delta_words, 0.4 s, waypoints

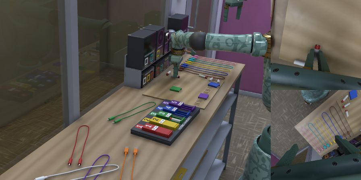R 575 445 2094, 0 100 0, -76 0 -65, 110. L 253 729 1893, 0 100 0, -31 0 -95, 13. Base. Camera 1555, 2 40 92, 100 -4 0

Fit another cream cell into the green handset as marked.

R right 0 L left 1 up 32 near 15 tipaway 0 close 4
